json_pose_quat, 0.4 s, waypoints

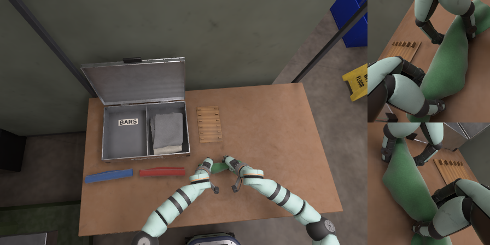R 627 -48 863, 0 0 -100, 89 45 0, 19, tips 14 22 105, 18 55 106, 4 53 106. L 627 51 863, -1 0 -100, -89 46 0, 18, tips 14 -21 105, 18 -51 106, 4 -52 105. Base. Camera 489 180 1891, 34 -4 -94, -9 -100 0
{"right": {"position": [0.627, -0.048, 0.863], "rotation": [0.000, -0.524, -0.852, -0.003], "gripper": 0.019, "thumb": [0.014, 0.022, 0.105], "index": [0.018, 0.055, 0.106], "middle": [0.004, 0.053, 0.106]}, "left": {"position": [0.627, 0.051, 0.863], "rotation": [0.004, 0.520, -0.854, 0.000], "gripper": 0.018, "thumb": [0.014, -0.021, 0.105], "index": [0.018, -0.051, 0.106], "middle": [0.004, -0.052, 0.105]}, "base": [0.000, 0.000, 0.000]}

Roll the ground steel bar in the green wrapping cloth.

{"right": {"position": [0.627, -0.048, 0.865], "rotation": [0.000, -0.523, -0.852, -0.003], "gripper": 0.052, "thumb": [0.013, 0.008, 0.105], "index": [0.018, 0.072, 0.105], "middle": [0.004, 0.070, 0.106]}, "left": {"position": [0.627, 0.051, 0.864], "rotation": [0.004, 0.519, -0.855, -0.001], "gripper": 0.052, "thumb": [0.013, -0.007, 0.105], "index": [0.018, -0.072, 0.105], "middle": [0.004, -0.070, 0.106]}}
